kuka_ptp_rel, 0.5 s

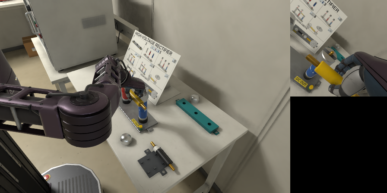R joints 90 36 -102 114 49 -66 76, 508 -41 217, 0 0 -100, 97 24 0, 20, tips 12 20 105, 20 53 105, 5 53 105, -8 36 47, -18 35 43. Torso joints 712. Base. Camera 364 -581 701, 25 71 -66, 94 -33 -1

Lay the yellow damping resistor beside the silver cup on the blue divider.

PTP_REL {A1 4.68, A2 -19.33, A3 -0.83, A4 -15.55, A5 7.03, A6 -0.57, A7 2.89}
GRIP(5.2)
SET_torso({t1 -2.9})
